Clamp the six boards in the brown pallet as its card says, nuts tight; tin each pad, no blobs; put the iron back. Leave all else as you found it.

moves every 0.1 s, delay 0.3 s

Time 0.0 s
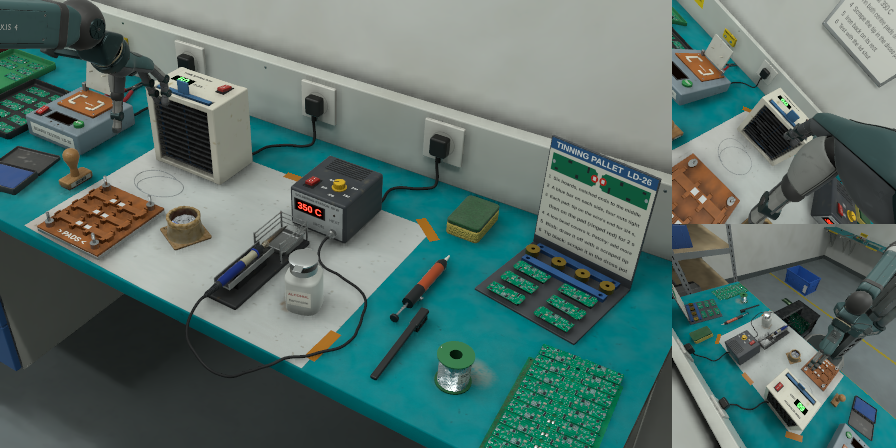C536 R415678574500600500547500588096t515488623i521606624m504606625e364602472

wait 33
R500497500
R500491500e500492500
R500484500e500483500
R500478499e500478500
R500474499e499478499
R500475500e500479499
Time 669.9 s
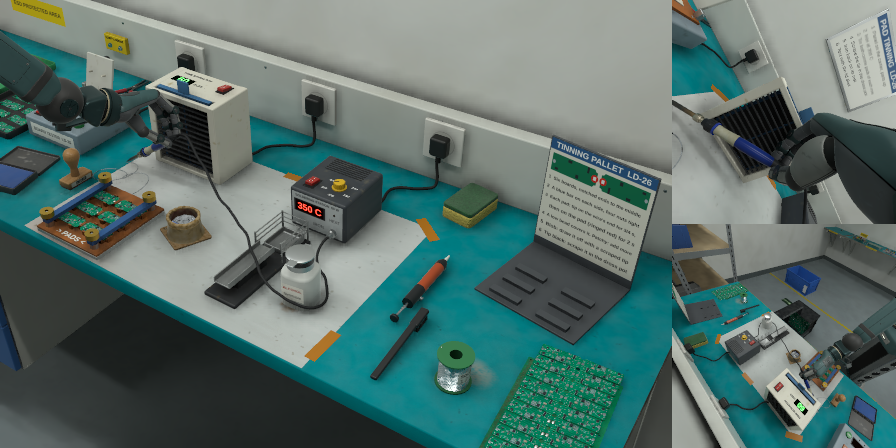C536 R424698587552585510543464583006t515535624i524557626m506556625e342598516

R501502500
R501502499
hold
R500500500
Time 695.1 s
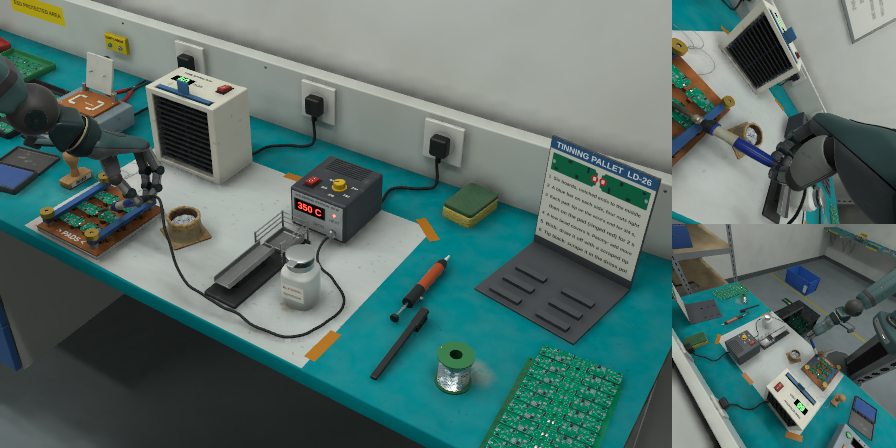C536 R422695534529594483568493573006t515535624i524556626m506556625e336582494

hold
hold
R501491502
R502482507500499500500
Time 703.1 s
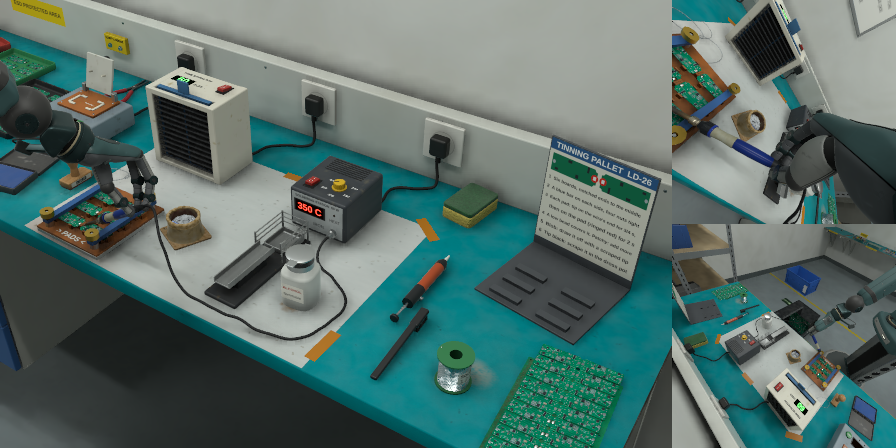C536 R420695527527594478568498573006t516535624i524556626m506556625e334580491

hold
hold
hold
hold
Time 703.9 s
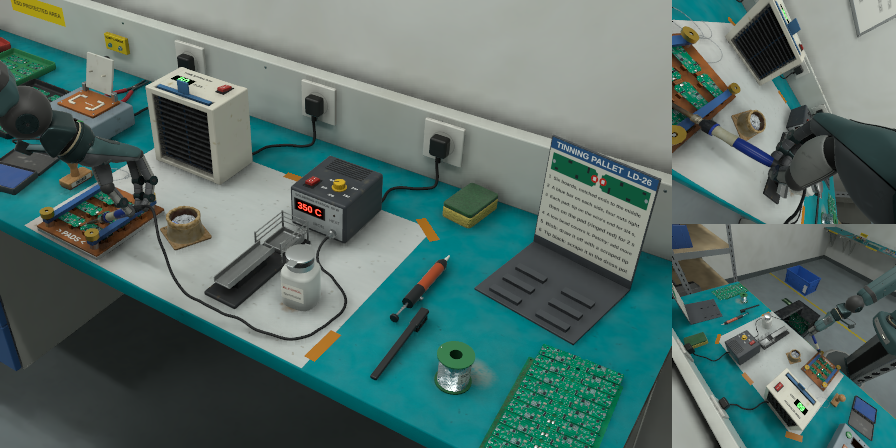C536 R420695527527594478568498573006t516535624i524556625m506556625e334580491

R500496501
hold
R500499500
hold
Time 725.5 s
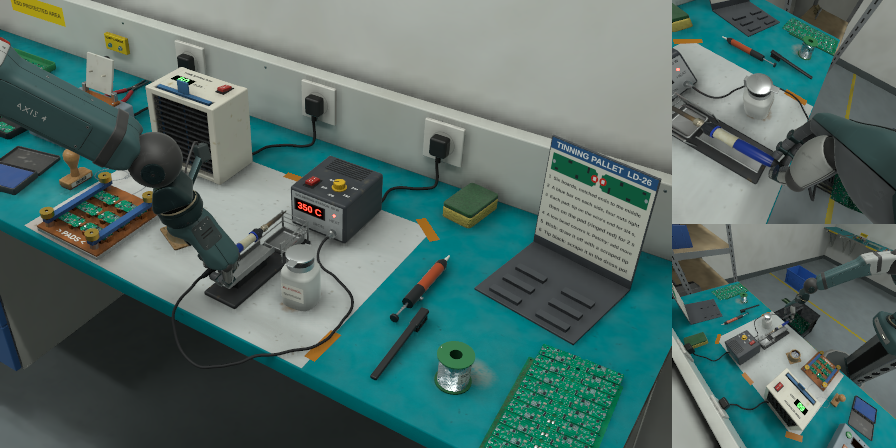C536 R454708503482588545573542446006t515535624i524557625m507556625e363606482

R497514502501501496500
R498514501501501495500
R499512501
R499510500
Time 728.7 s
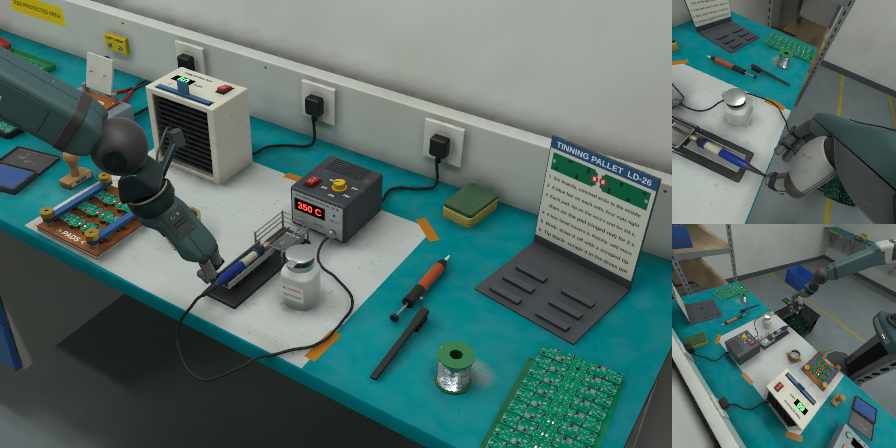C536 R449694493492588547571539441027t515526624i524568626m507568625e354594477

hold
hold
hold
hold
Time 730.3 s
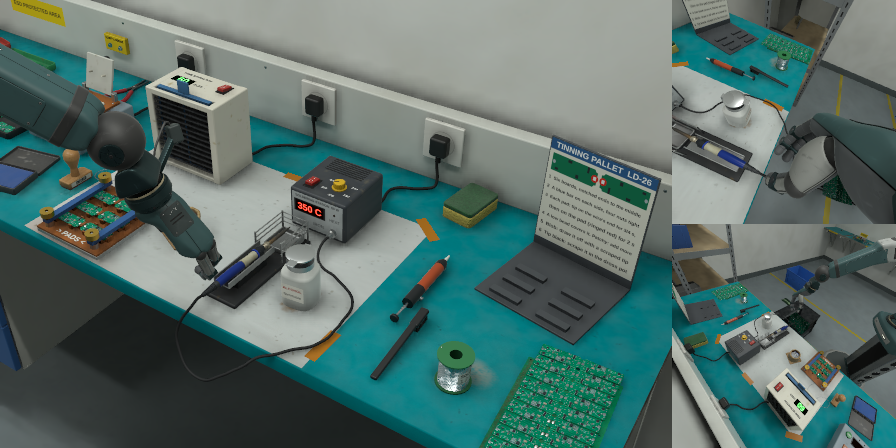C536 R449693492491588547571539441027t515526624i524568626m507568625e354593477

hold
hold
hold
hold
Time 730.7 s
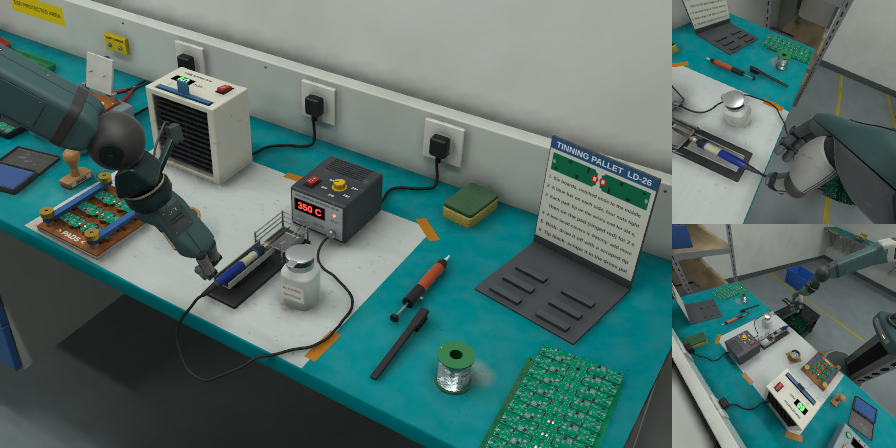C536 R449693492491588547571539441027t515526624i524568626m507568625e354593477

hold
hold
hold
hold
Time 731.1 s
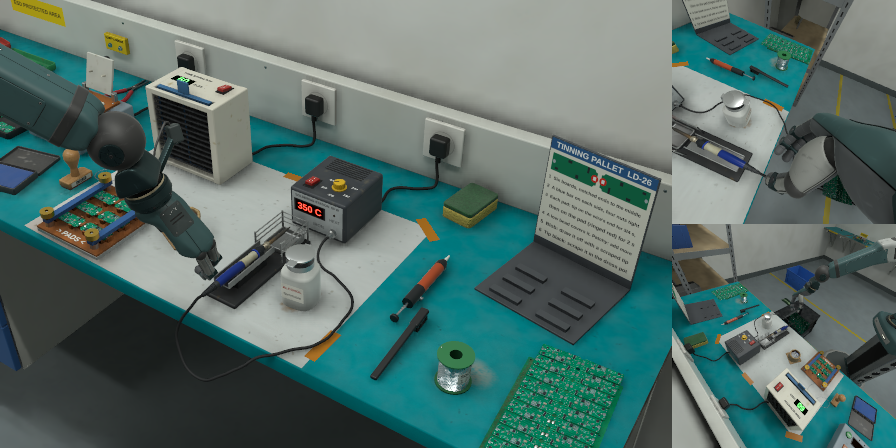C536 R449693492491588547571539441027t515526624i524568626m507568625e354593477

hold
hold
hold
hold
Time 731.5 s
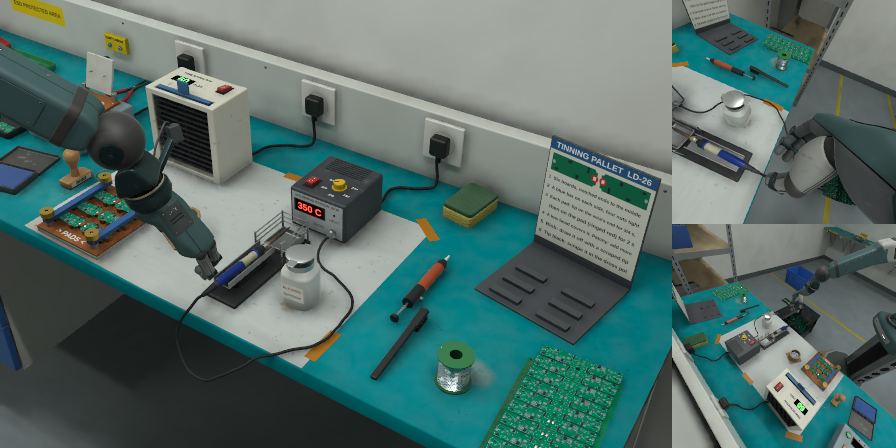C536 R449693492491588547571539441027t515526624i524568626m507568625e354593477

hold
hold
hold
hold
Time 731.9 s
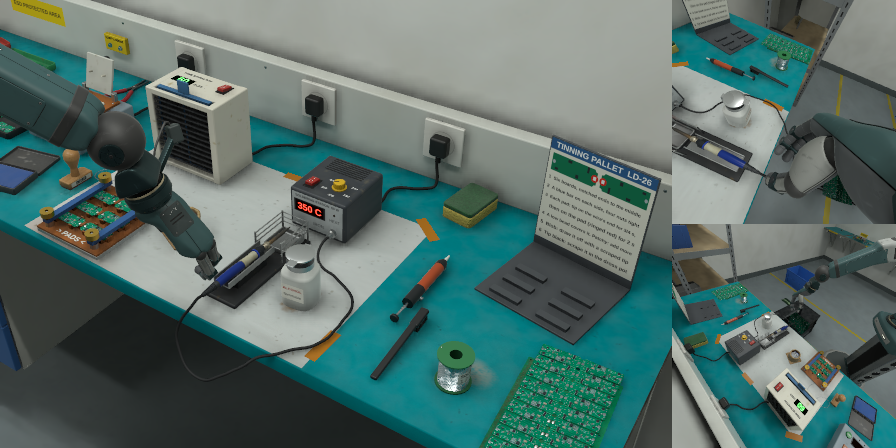C536 R449693492491588547571539441027t515526624i524568626m507568625e354593477

done
